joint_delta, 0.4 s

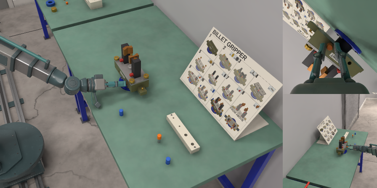R joints 44 66 55 55 107 -32 18, 646 -408 54, 96 -21 -20, 1 71 -71, 24. Torso joints 678. Base. Camera 273 -1321 1027, 32 61 -73, 89 -46 0

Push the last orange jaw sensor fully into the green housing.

R522513490490451488513500 B500500500
